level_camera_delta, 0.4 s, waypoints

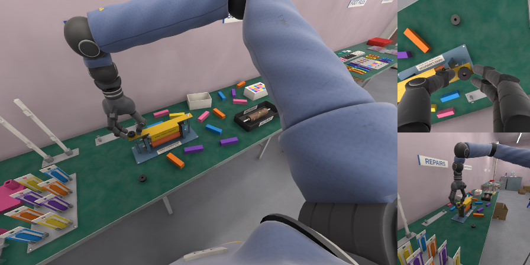R -293 452 455, -1 100 0, -100 -1 -9, 37, tips 0 -30 176, 15 29 178, -15 29 178. Base. Camera 1370, 0 71 71, 100 0 0

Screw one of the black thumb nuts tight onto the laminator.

R499500501501409500501t500499500i500501500m500500500 B500500500
